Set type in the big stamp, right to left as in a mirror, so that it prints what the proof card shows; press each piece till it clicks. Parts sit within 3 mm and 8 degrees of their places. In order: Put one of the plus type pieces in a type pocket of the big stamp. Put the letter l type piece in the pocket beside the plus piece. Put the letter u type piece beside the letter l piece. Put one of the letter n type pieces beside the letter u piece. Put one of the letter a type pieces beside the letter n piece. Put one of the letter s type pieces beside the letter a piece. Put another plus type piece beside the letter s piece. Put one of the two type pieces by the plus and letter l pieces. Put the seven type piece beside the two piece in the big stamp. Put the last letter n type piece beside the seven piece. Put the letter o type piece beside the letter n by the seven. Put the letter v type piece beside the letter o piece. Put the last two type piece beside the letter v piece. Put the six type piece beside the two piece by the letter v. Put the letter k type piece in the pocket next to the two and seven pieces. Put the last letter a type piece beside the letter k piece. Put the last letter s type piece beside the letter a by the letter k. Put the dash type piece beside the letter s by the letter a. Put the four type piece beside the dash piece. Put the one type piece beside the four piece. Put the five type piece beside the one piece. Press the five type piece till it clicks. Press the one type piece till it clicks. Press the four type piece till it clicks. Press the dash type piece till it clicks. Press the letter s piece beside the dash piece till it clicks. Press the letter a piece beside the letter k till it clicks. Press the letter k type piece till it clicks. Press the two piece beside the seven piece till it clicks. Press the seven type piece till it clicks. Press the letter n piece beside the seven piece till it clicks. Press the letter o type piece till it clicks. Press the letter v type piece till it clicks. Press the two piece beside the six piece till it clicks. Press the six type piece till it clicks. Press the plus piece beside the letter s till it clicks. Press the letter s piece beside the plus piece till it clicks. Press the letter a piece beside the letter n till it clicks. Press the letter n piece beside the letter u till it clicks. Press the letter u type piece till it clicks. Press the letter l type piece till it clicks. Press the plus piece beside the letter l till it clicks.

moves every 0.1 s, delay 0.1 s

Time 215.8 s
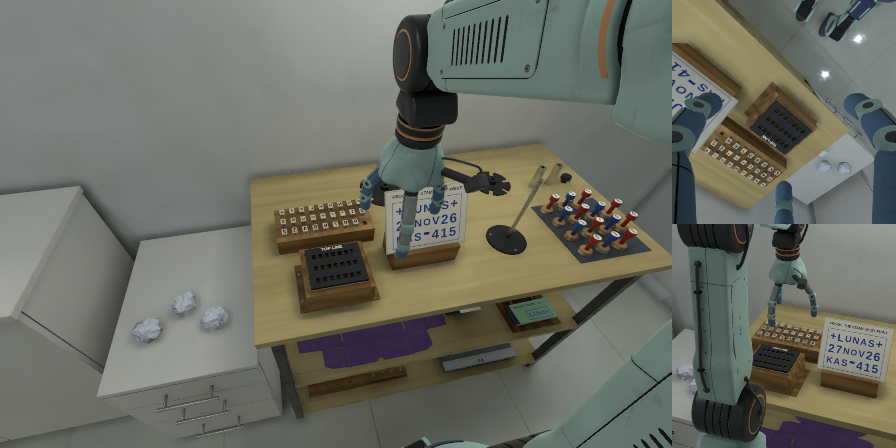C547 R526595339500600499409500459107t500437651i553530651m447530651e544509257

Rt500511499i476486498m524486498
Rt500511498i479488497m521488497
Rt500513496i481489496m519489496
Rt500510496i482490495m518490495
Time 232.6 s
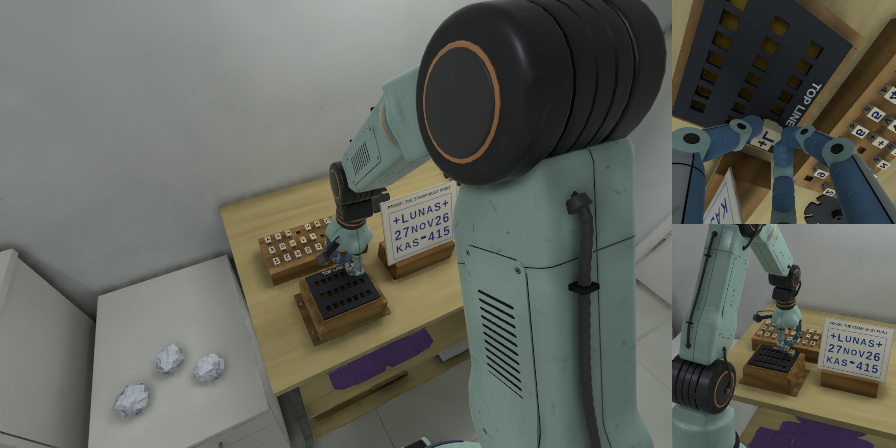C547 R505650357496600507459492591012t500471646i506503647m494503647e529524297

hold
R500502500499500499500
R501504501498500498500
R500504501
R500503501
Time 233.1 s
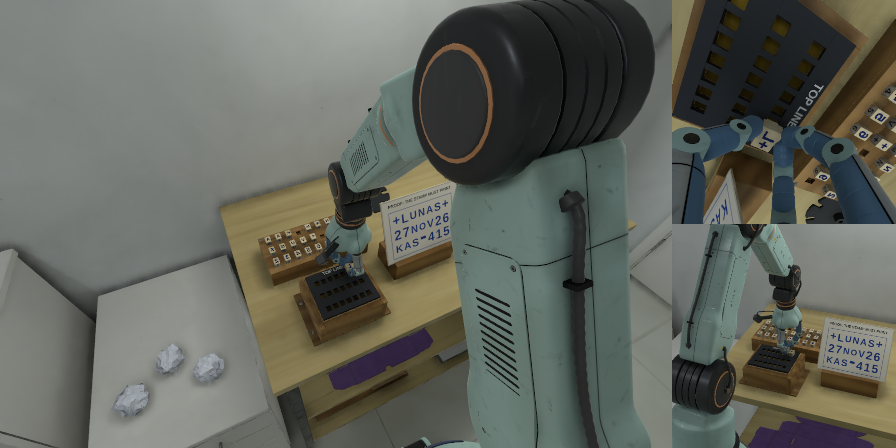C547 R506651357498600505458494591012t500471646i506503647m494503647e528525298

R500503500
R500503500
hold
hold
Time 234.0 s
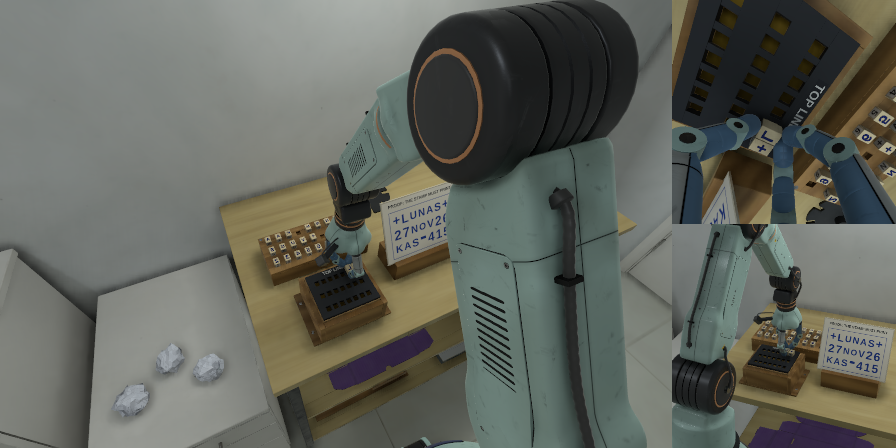C547 R506652357498600505458494591017t500467646i507503647m493503647e528525299

hold
hold
Ri498500498m502500498
Ri498500499
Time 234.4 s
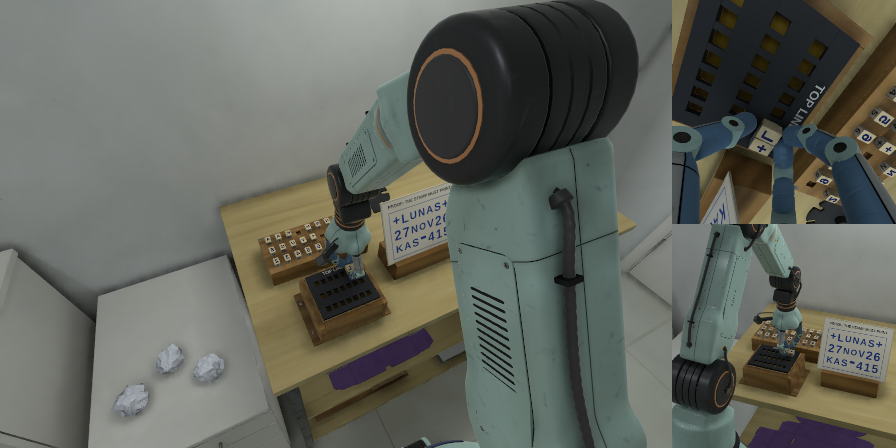C547 R506652357498600505458494591019t500464646i507503647m493503647e528525299

hold
hold
R500494500
R499489500
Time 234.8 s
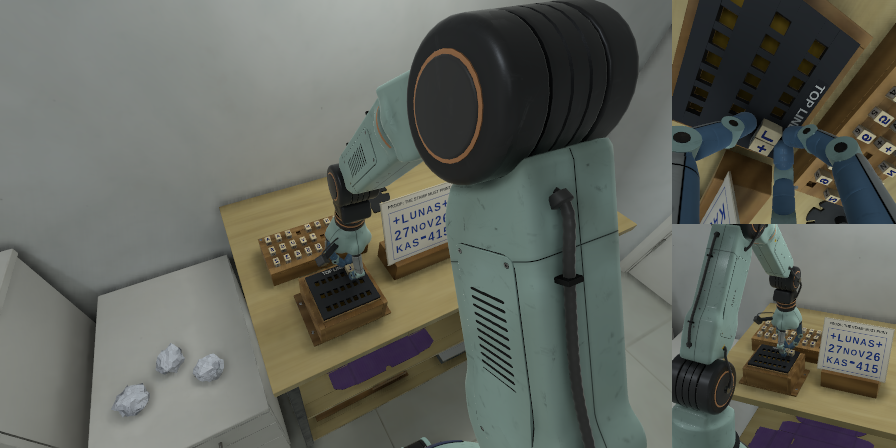C547 R506652357498600505458495591019t500464646i507504646m493504646e528525299

R495487503
R488488508
R477493517
R469498523501500500500
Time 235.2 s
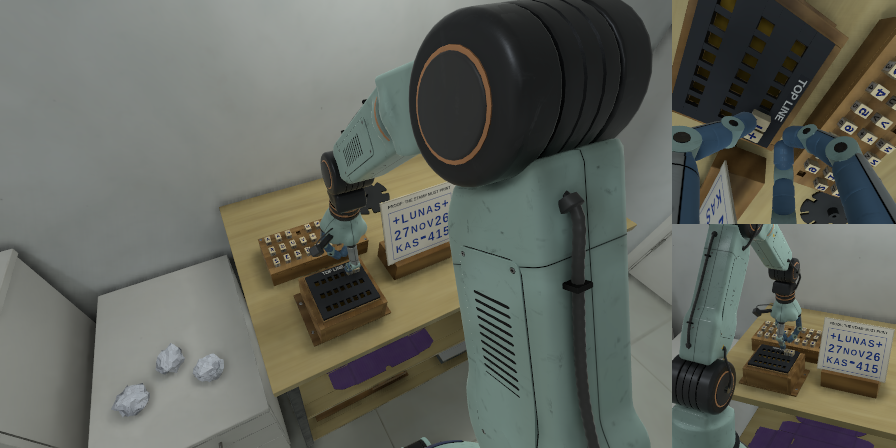C547 R500646361498600505458494591018t500464646i507504646m493504646e527525299

R466500525
R465500524501500501500
R465500525
R466501525501500501500
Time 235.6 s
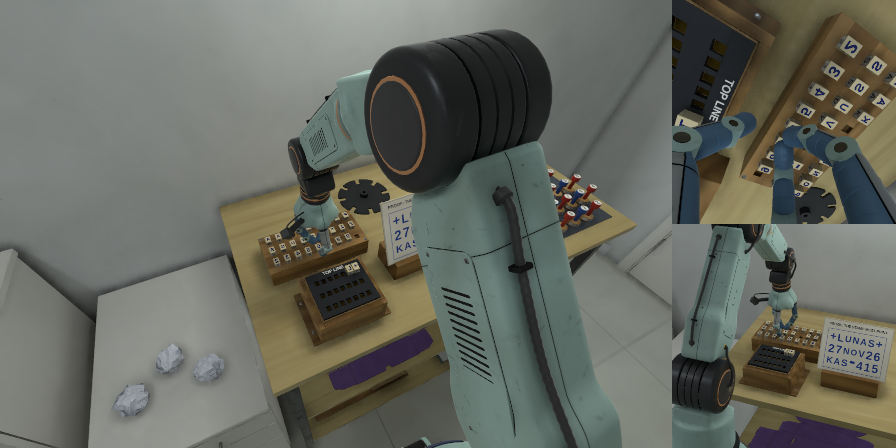C547 R486646371498600506459494591018t500464646i507504646m493504646e521531304

R466506524
R468512522
R477520517502500501500
R486524510
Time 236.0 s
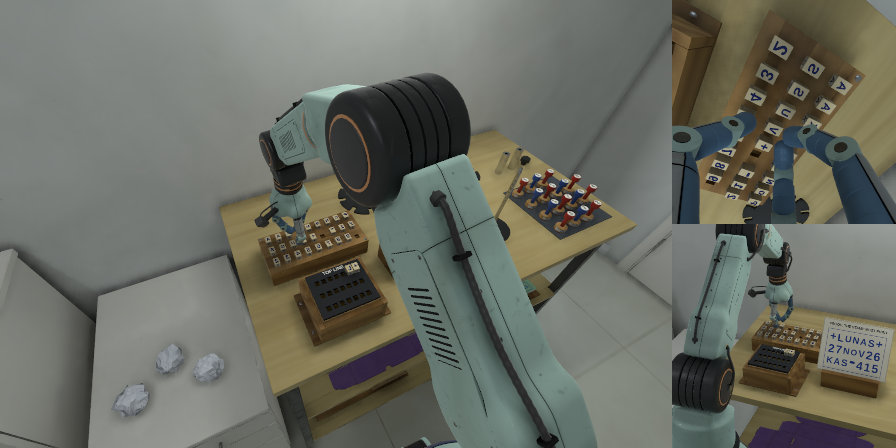C547 R471651381497600507459492591018t500464646i507504646m493504646e512544313

R494521504
R498516502
R500511500
R500507500
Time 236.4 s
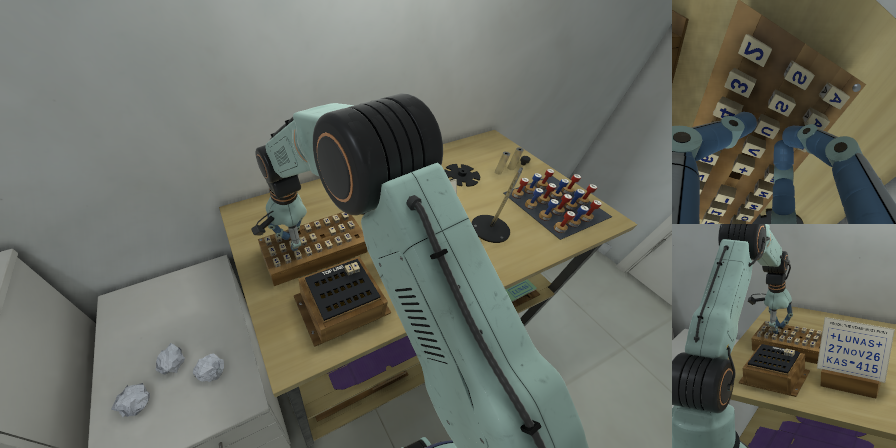C547 R470659383497600508459492591018t500464646i507504646m493504646e510548315

R500503500
hold
hold
R502501498t500504500i497498500m503499501
R502501498500499500500
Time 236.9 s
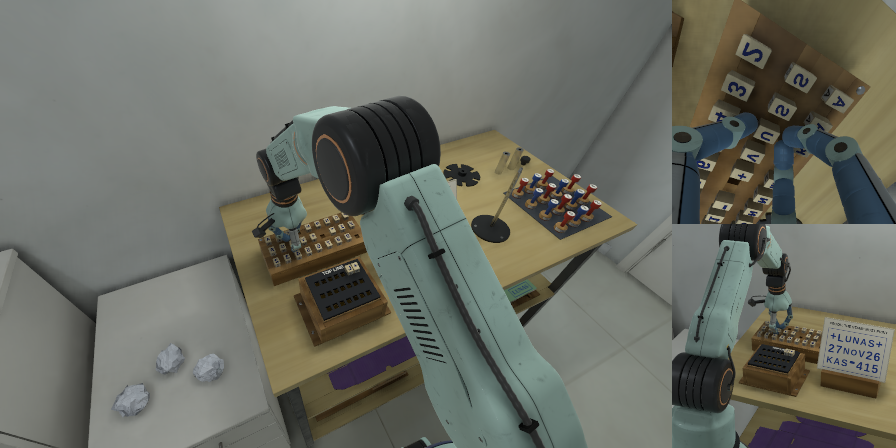C547 R470660383497600508459491591018t500465646i507504646m493504646e509549316

Rt500504501
R501500499t500500501i497499498m503499498
Rt500503499i493497496m507497496
R500500500t500506497i489494493m511494493
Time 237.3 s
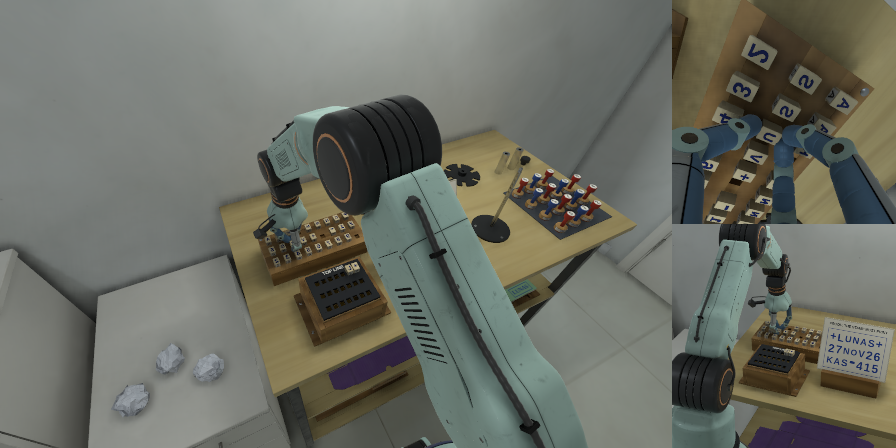C547 R470660382496600508458491590015t500469647i507503648m493503648e510548315

R500498500t500507497i488493492m512494492
R500495500t500508497i487493492m512493492
R500490500t500508498m512494493
R501485499
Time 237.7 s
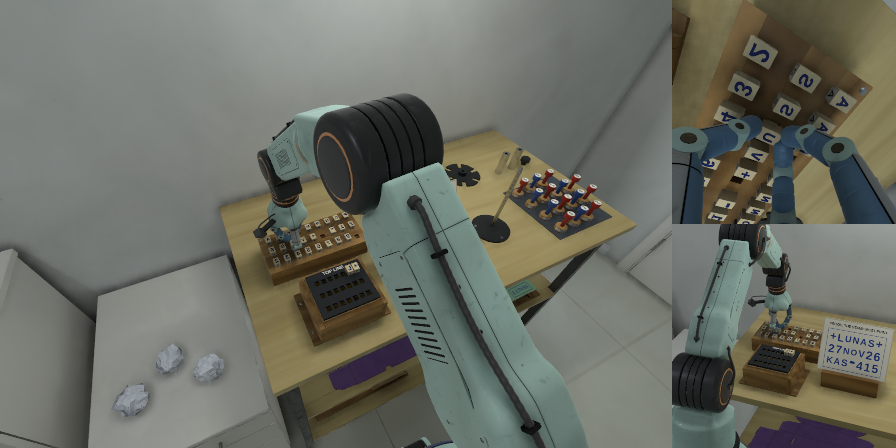C547 R470659382496600508458491590012t500470646i506502646m494502646e510548315

R505478496
R511473491
R522476481
R532483472499500500500
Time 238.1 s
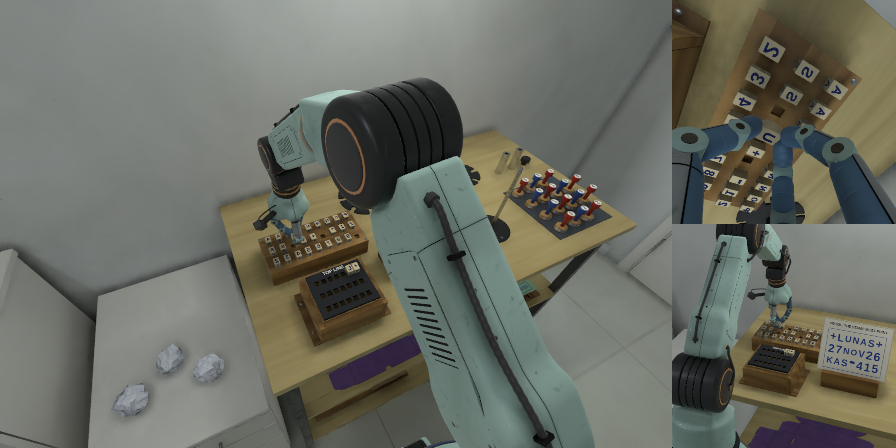C547 R473650380496600508458491590012t500470646i506502646m494502646e513541311

R538490467
R540497466
R541500466
R539502467
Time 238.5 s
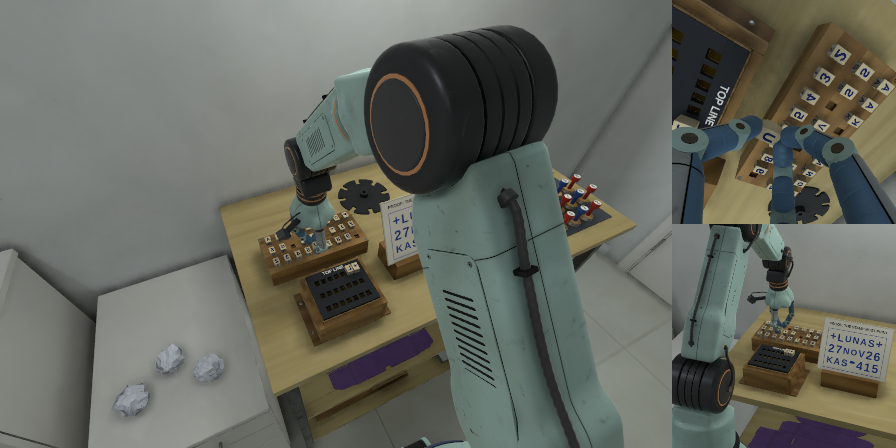C547 R491645365496600508458491590012t500470646i506502646m494502646e525526298

R528507475499501499500
R517511485
R507511494
R502507499499500500500
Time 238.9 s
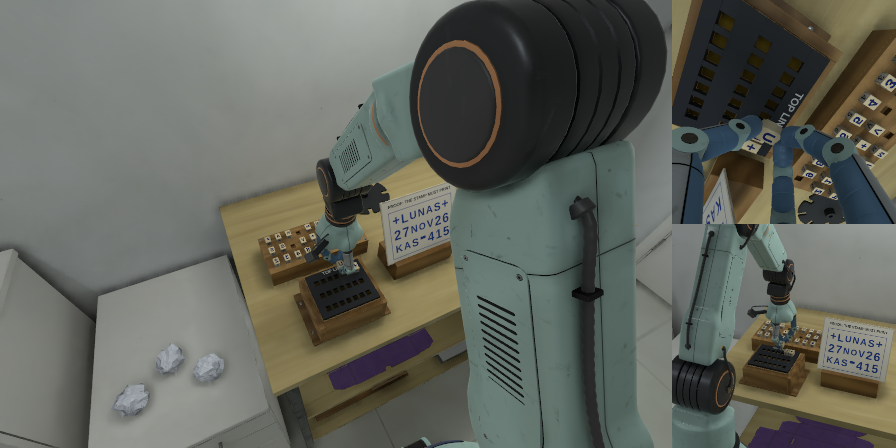C547 R502648356496600507459492591012t500470646i506502646m494502646e528523295

R501504500
hold
R500500500
hold
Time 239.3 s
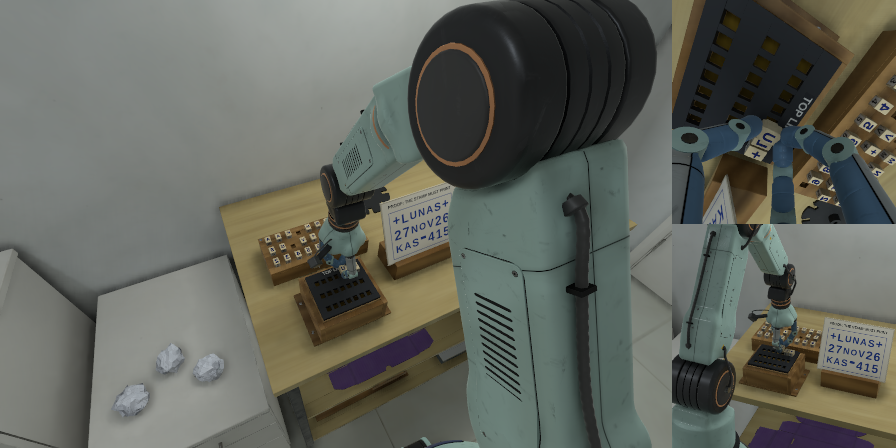C547 R502650355496600507459492591012t500470646i506502646m494502646e528524296

hold
R500502501497500498500
R500504502495499497500
R499504502
R499504501
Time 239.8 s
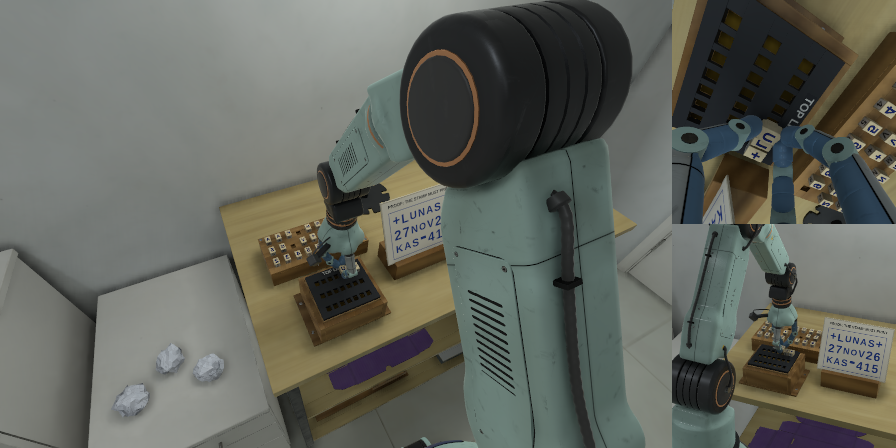C547 R502651356499600502458498591012t500470646i506502646m494502646e527526298

R500503500
R500502500
R500501500
hold
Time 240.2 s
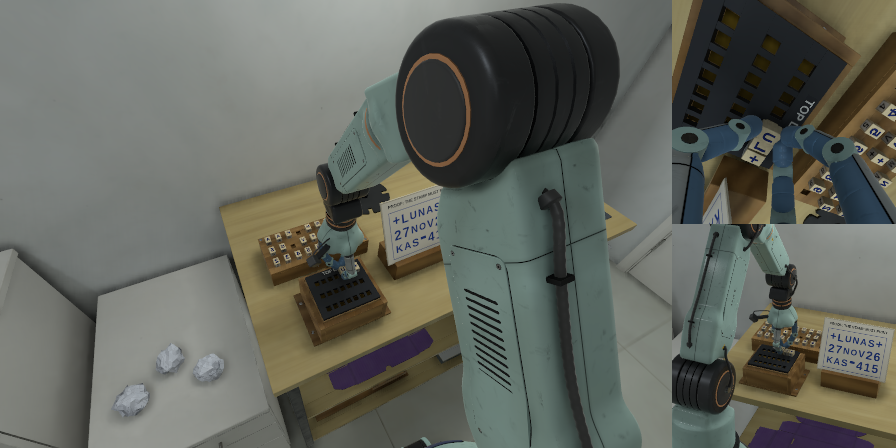C547 R502652356499600502458497591012t500470646i506502646m494502646e526526299

hold
Rt500494500i500501499m500501499
Rt500495500
Rt500495499
Rt500498500
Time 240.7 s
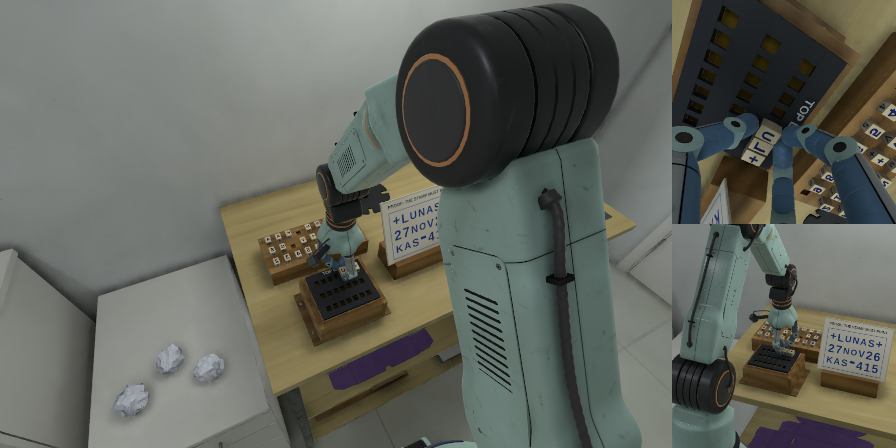C547 R502652356499600502458497591017t500466646i507503646m493503646e526526299

hold
Rt500500501
hold
hold
hold
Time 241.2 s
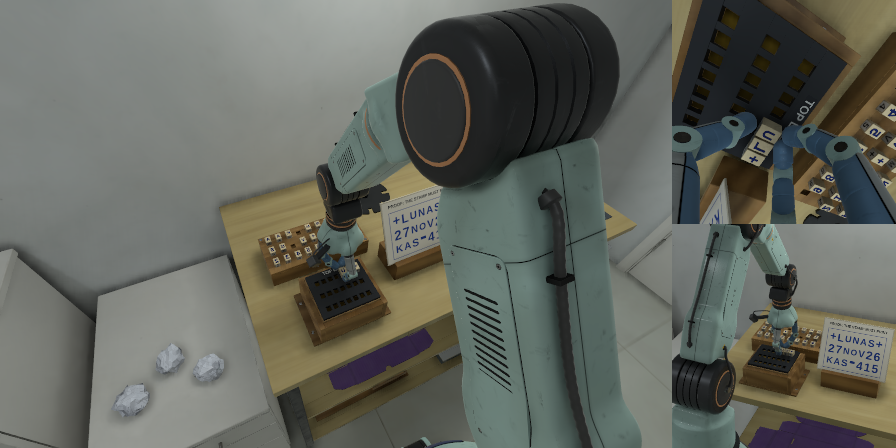C547 R502652356499600502458497591018t500465647i507503646m493503646e526526299

R500495500
R500489501
R498486506
R495488514
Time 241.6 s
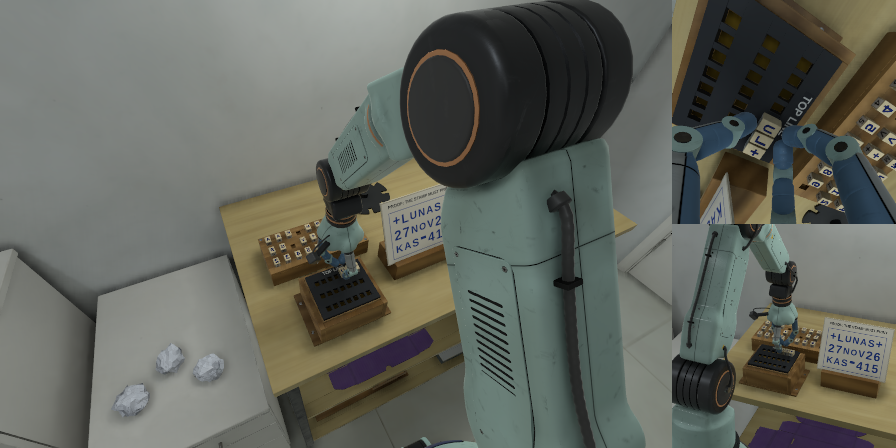C547 R502649356499600502458497591018t500465647i507503646m493503646e527525298

R490493527501500500500
R485498539502500501500
R483500543
R484500544
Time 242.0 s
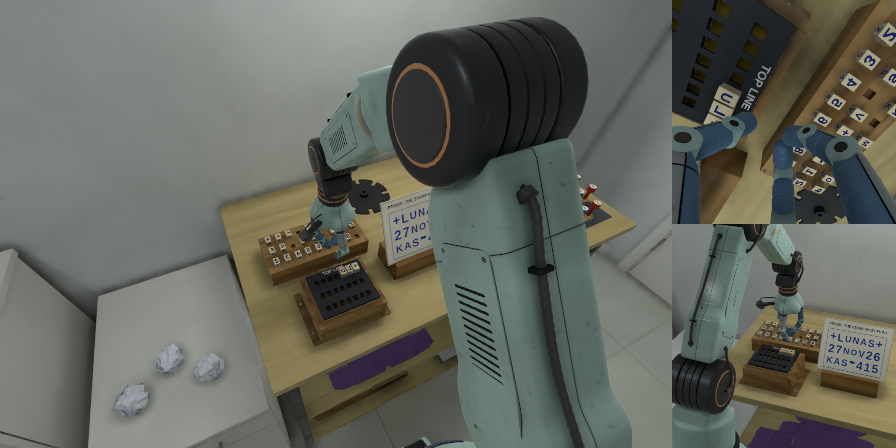C547 R496646370498600504458496591018t500465647i507503646m493503646e525529302

R484500544502500501500
R484501543
R484506542502500501500
R485513540
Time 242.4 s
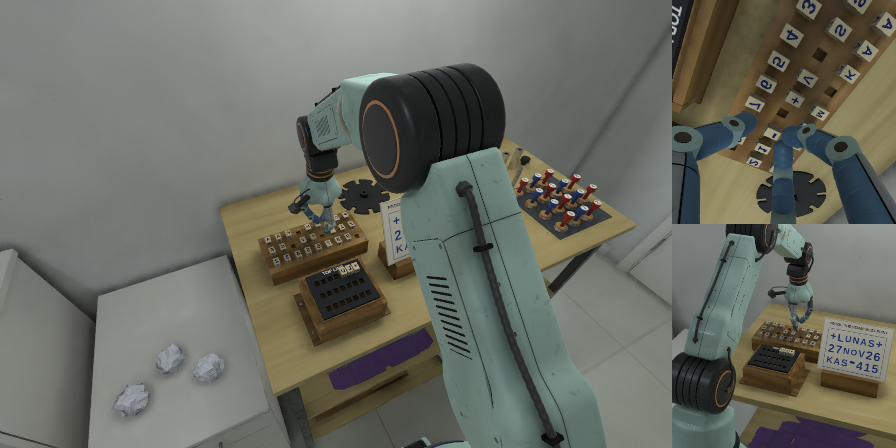C547 R489646389497600505458494590018t500465647i507503646m493503646e521540314

R489520529503500500500
R493524517
R497521507502500501500
R499516502
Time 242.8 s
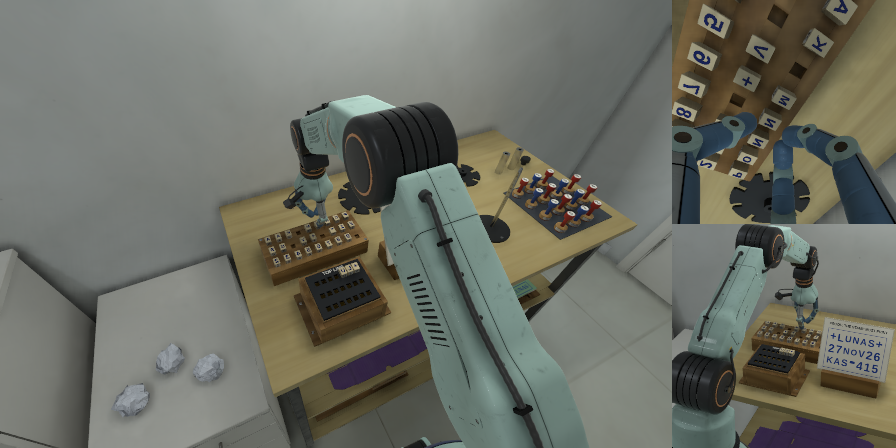C547 R485655400497600507458492590018t500465647i507503646m493503646e517554323

R500511500
R500507499
R500503500
hold
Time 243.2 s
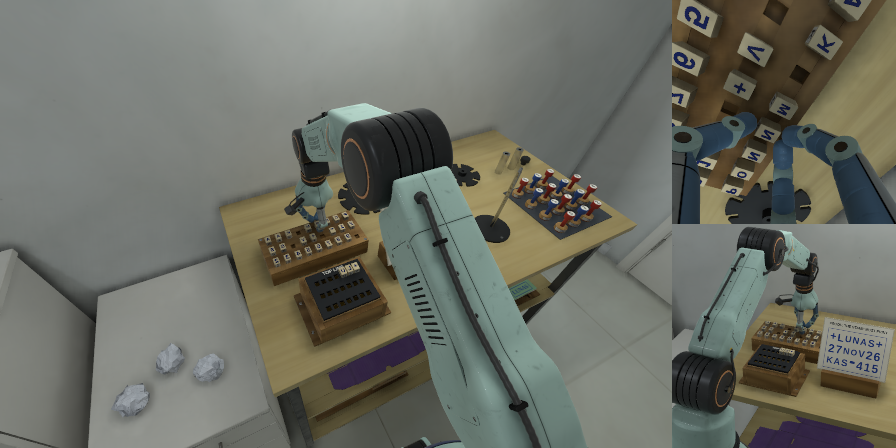C547 R485660400497600508458491590018t500465647i507503646m493503646e517556324

hold
R500500499t500505500i496499501m504499501
R501501498
Rt500505500
Rt500501500m503499499
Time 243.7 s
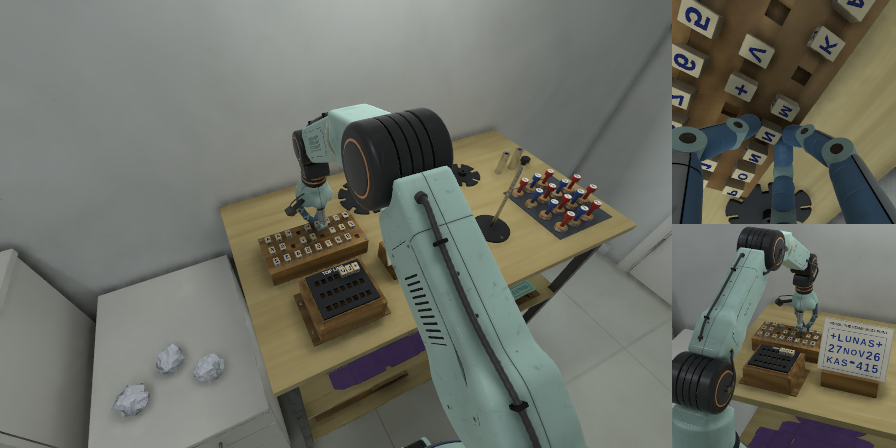C547 R485660400496600508458491590015t500468647i507503648m493503648e517556324

Rt500503499i493497496m507497496
R500500500t500507498i488494493m511494493
R500498500t500509497i486493491m514493491
R500494500
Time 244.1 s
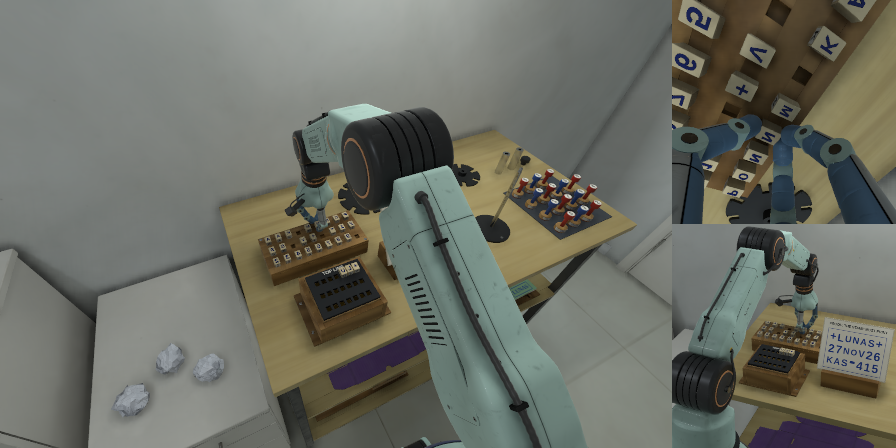C547 R485660400496600508458491590013t500470647i506502648m494502647e517556324

R500489499t500509497i486493491
R500485498
R501479494
R504474487
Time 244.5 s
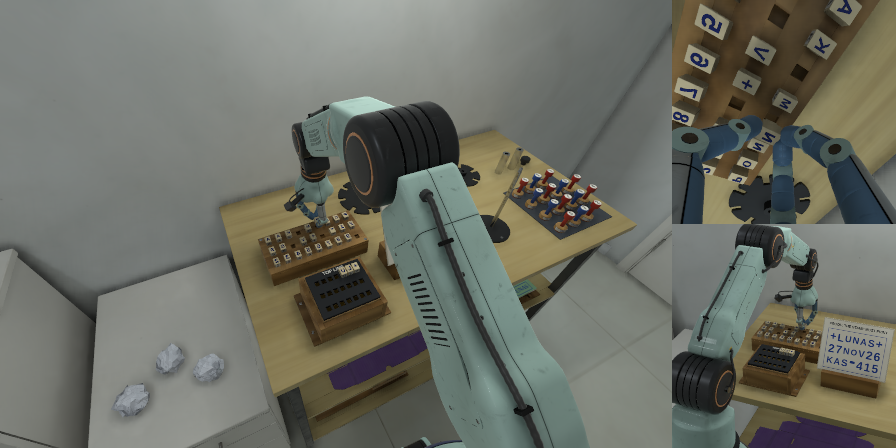C547 R485654399496600508458491590012t500470646i506502647m494502647e517553323

R507476475
R510482464499501500500
R512490457
R513497455
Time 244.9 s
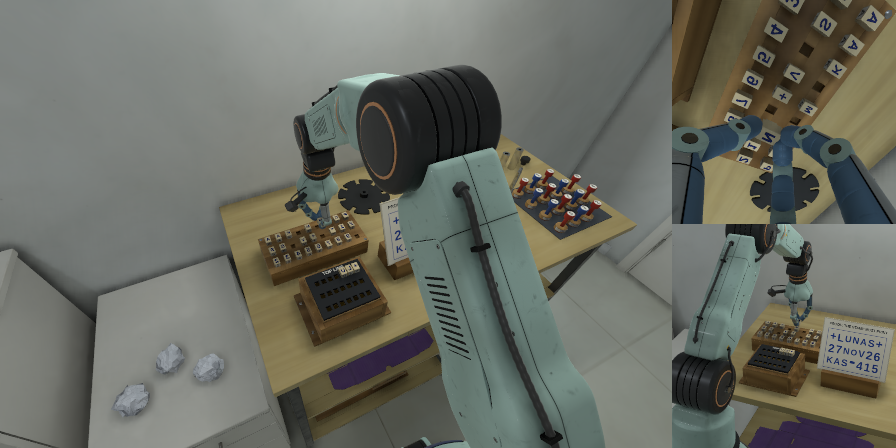C547 R489645387496600508459491591012t500470646i506502647m494502647e520541314

R513500455
R512500455
R512500455
R512502458
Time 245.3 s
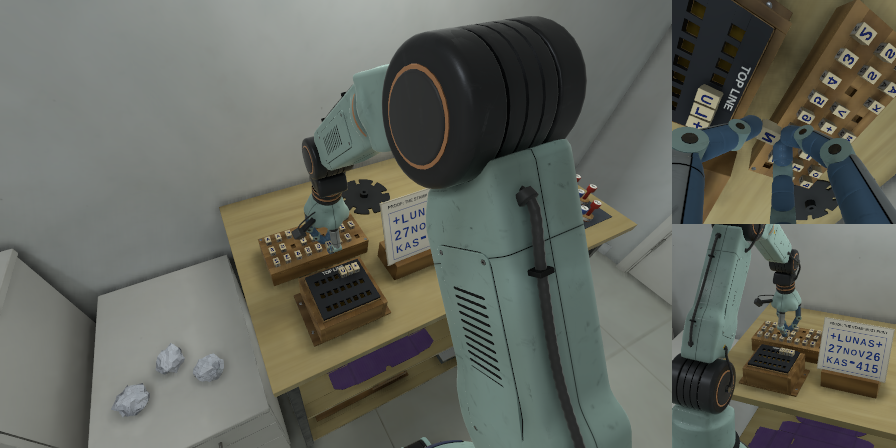C547 R494645367496600508459491591012t500470646i506502647m494502647e524528302

R509507468
R506511479498500500500
R503510490
R501507497
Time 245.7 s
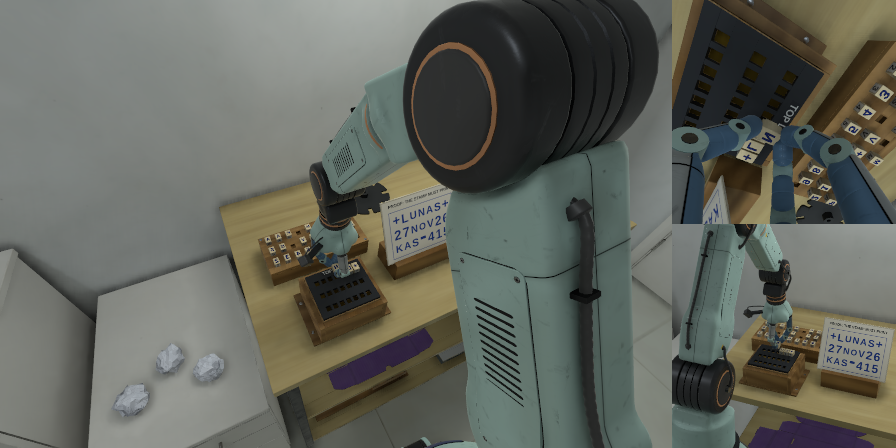C547 R498648354496600507459492591012t500470646i506502647m494502647e527523295

R500504500
hold
hold
hold
R500502501500499499500
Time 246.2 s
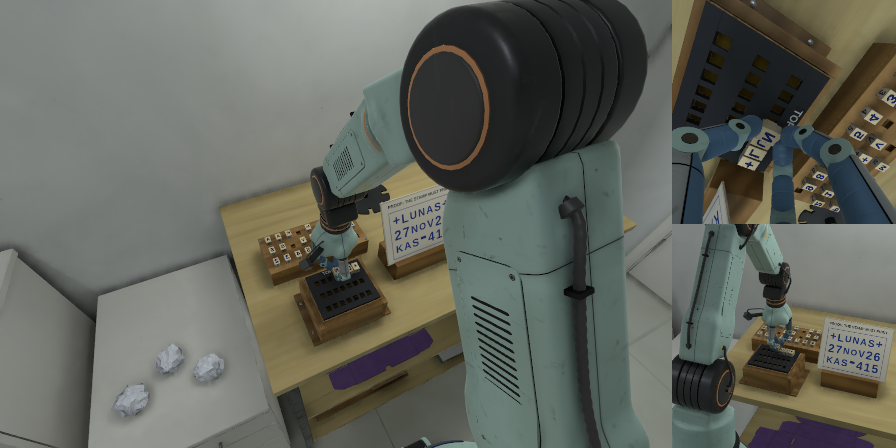C547 R498649354496600506459493591012t500470646i506502647m494502647e526524295

R500504502499498499500
R499504501
R500504501
R500503500
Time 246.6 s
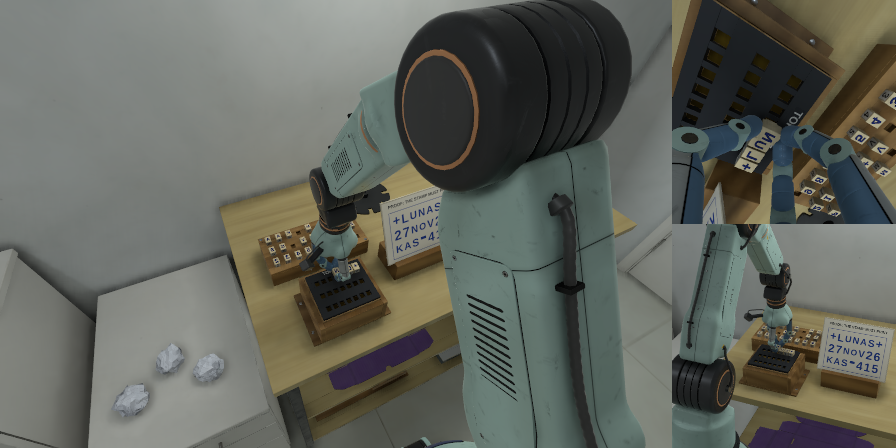C547 R498651354497600505457494590012t500470646i506502647m494502647e526525297

R500502500
hold
R500501500
hold
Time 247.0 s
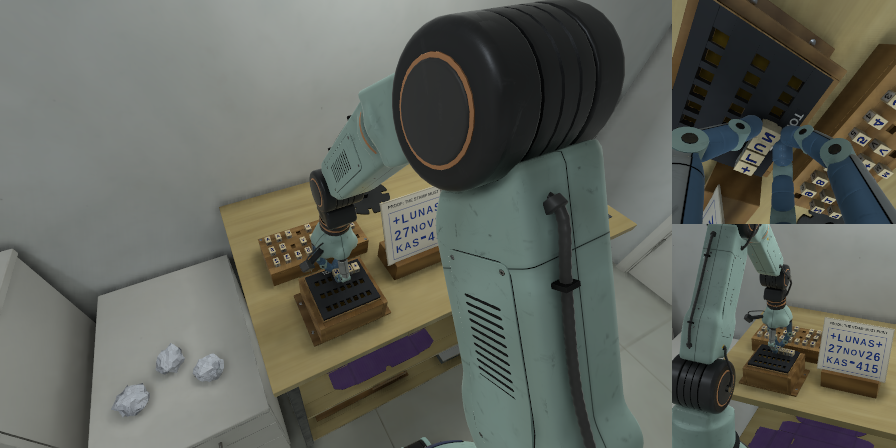C547 R498652354497600505457494590012t500470646i506502647m494502647e525525297

hold
Rt500495500i502503500m498503500
hold
Rt500495500m499502500
Rt500497500i499500499m501500499
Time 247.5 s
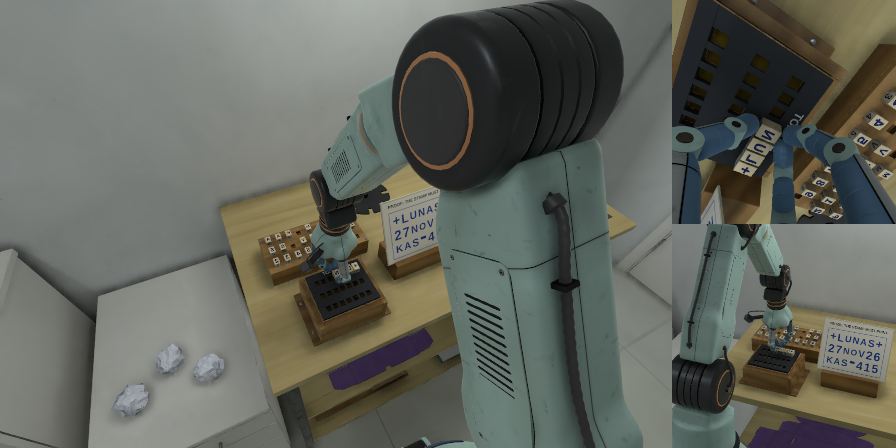C547 R498652354497600505457494590019t500466646i508504648m492504647e525525297

Rt500499500
hold
Ri498499498m502499498
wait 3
R500494500
R499488500
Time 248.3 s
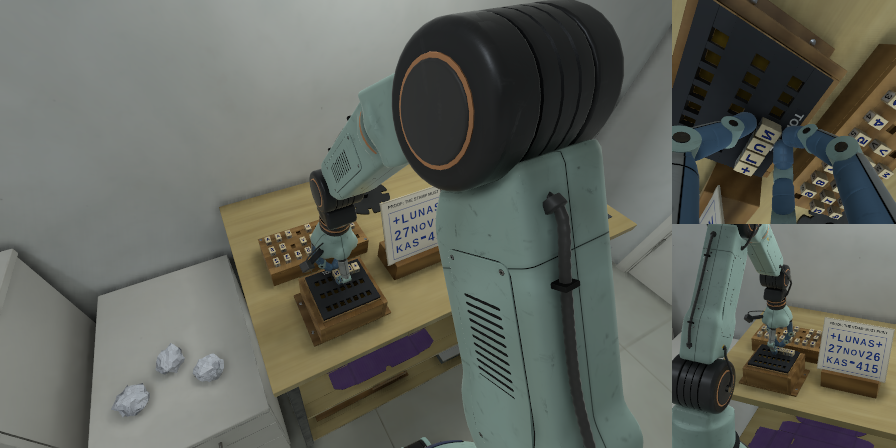C547 R498652354497600505457494590018t500464646i507503646m493503646e525525297

R495487504
R488489509
R476493516
R467498522
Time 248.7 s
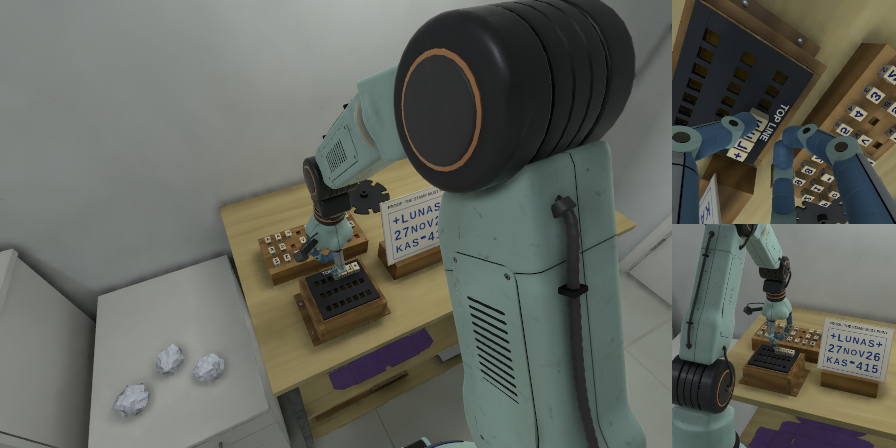C547 R494646357497600506457494590018t500464646i507503646m493503646e525524296

R464500526501500500500
R464500526
R465500525501501501500
R464500525
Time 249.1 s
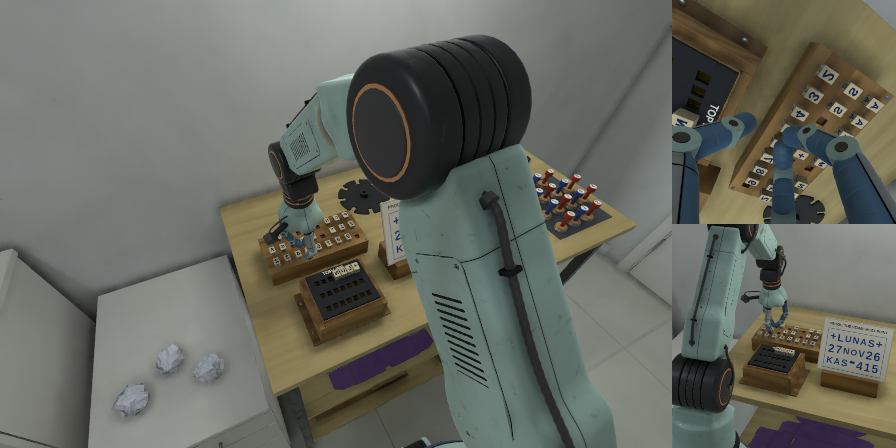C547 R477646369497600506458493590018t500464646i507503646m493503646e516534305

R463500525
R464502525
R466506525501500501500
R467512524
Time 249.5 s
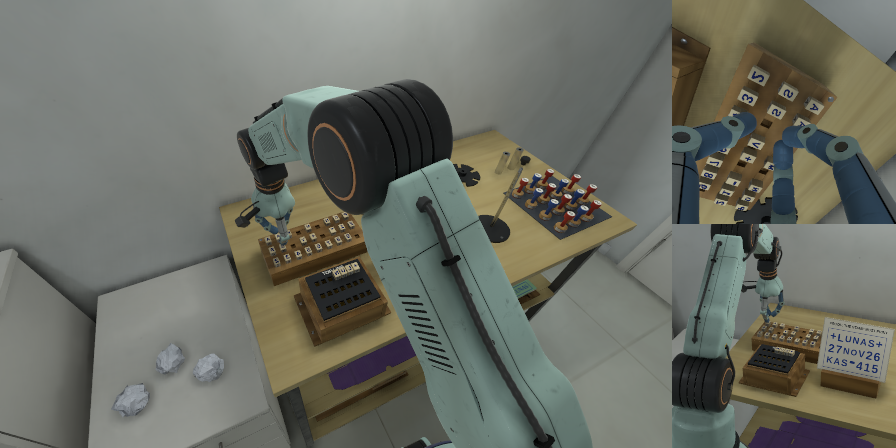C547 R461647380497600506458493590018t500464646i507503646m493503646e507546312

R476520517
R485525510502500500500
R493521505
R498516501
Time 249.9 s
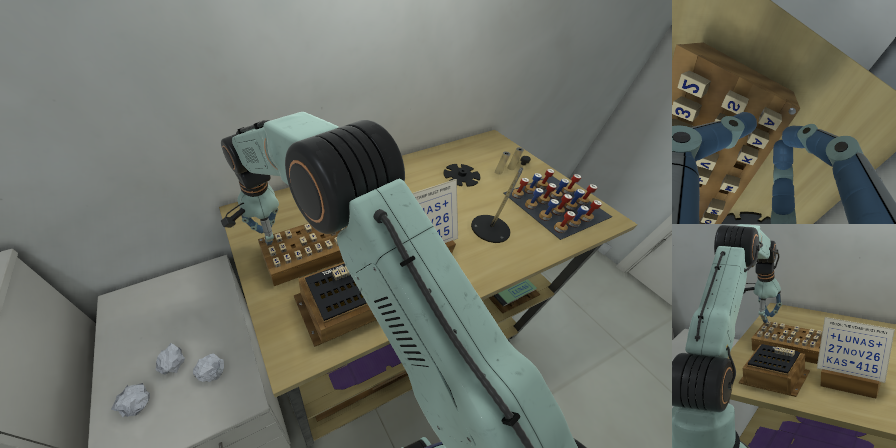C547 R453656385497600508458492590018t500464646i507503646m493503646e502556316

R500511500
R501507500
hold
hold
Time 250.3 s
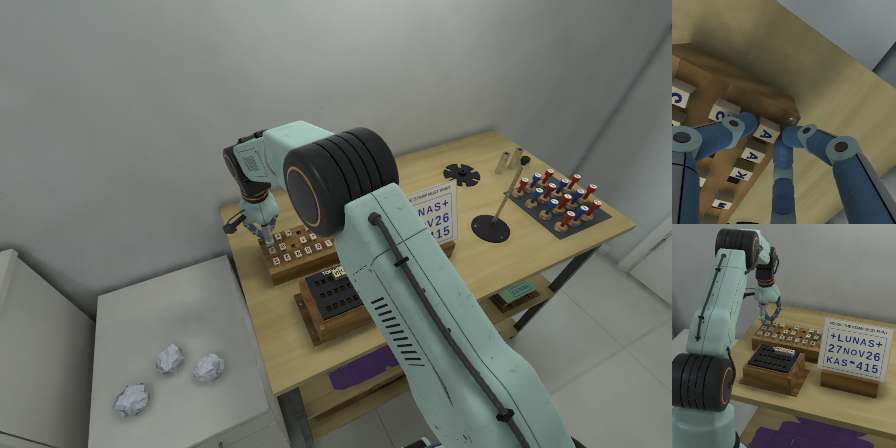C547 R453660386497600508458491590017t500465646i507503646m493503646e501559317

Rt500499501
hold
Rt500504501i497499501m503499501
R500500499t500505500
R501500498500500501500t500506499
Rt500502500m502500499
Rt500504499i493497496m506497496
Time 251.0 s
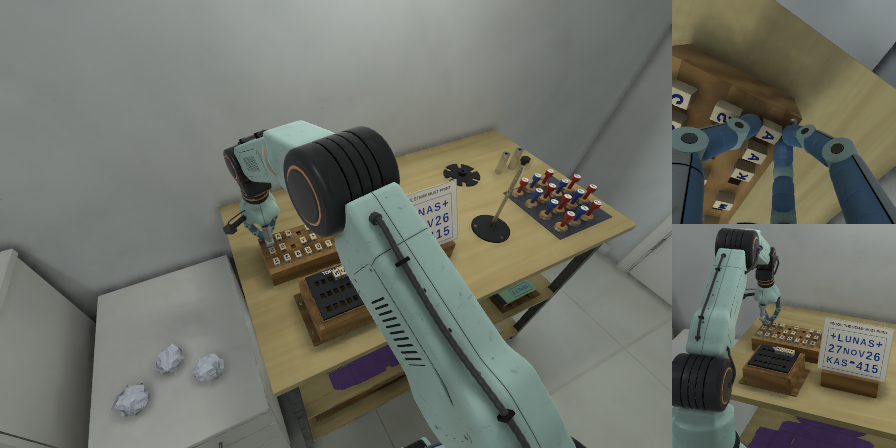C547 R453660385496600508458491590015t500469647i507503648m493503648e501558317

Rt500507498i489494493m511494493
Rt500510497i487493492m513493492
R500498499
R500495499i487493492m513494492
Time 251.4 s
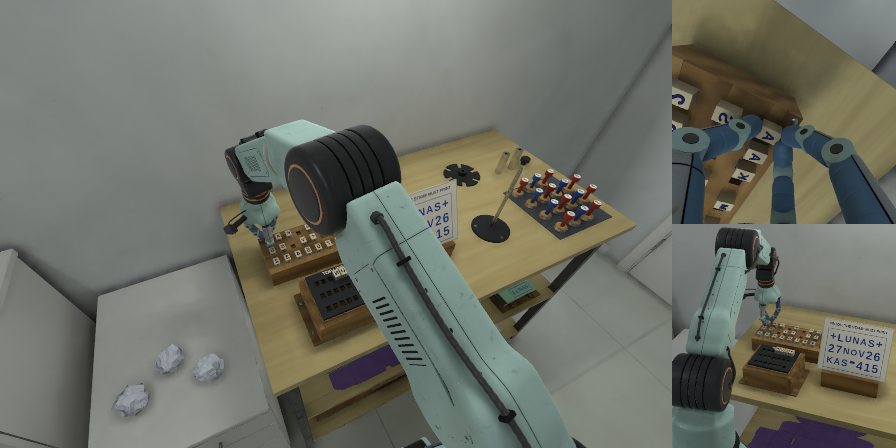C547 R453660385496600508458491590012t500470647i506502647m494502647e502558317

R500490500
R501485500
R505478496
R511474491
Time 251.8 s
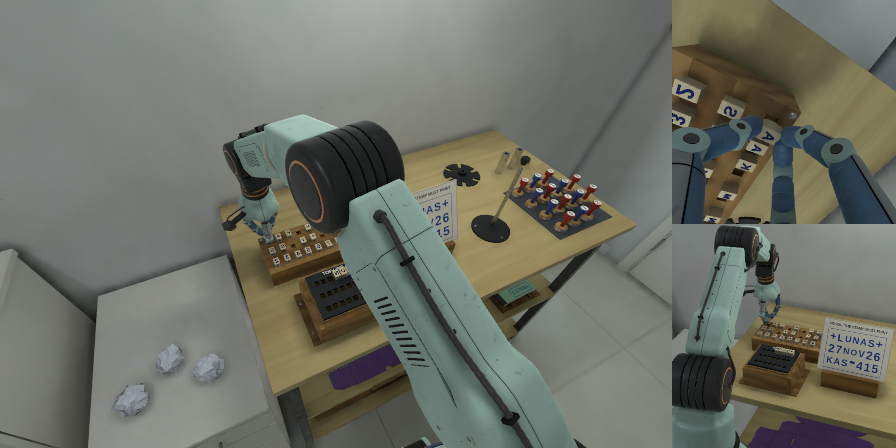C547 R453656385496600508458491590012t500470647i506502647m494502647e502556316

R522476482
R533483474499501500500
R539491469
R540497468499500499500
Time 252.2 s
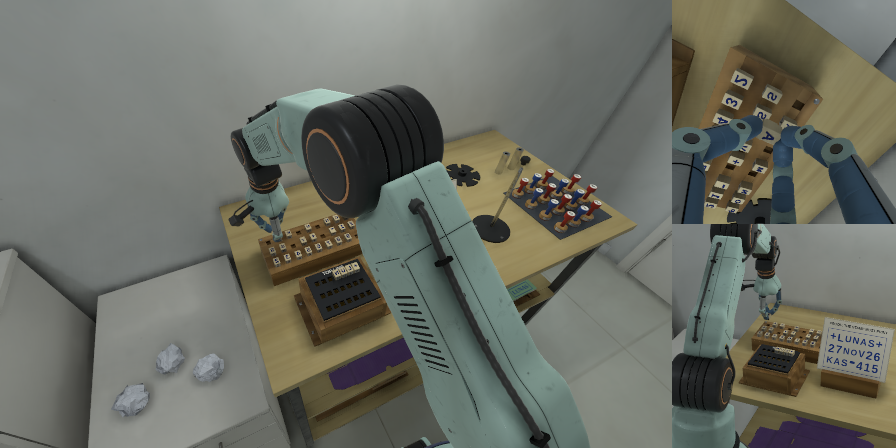C547 R463646377496600508459491591012t500470647i506502647m494502647e509542309

R540499467
R541500467
R541500467
R538502469
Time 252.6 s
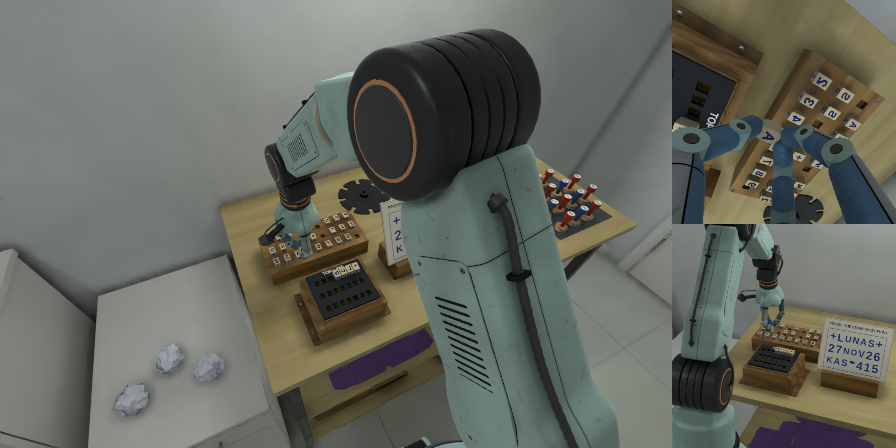C547 R481645363496600508459491591012t500470647i506502647m494502647e519529300

R529507477
R518511486
R508510494
R502508498
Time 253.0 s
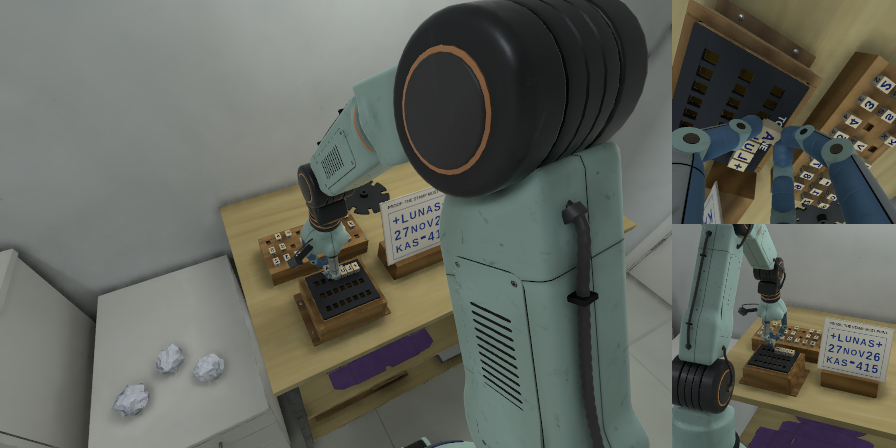C547 R494647353496600508459491591012t500470647i506502647m494502647e525523294

R500504500499500500500
hold
hold
R500502501499499500500
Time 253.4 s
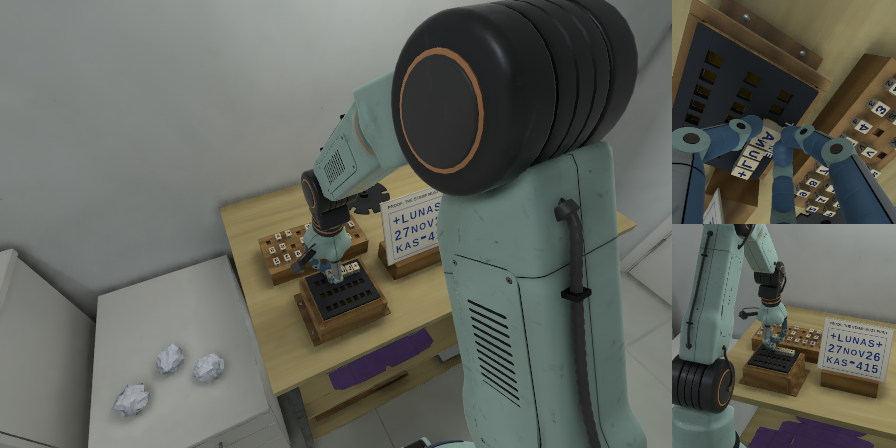C547 R495650352496600507459492591012t500470647i506502647m494502647e525524295

R501504501497499500500
R501504501
R500503500
R500503500
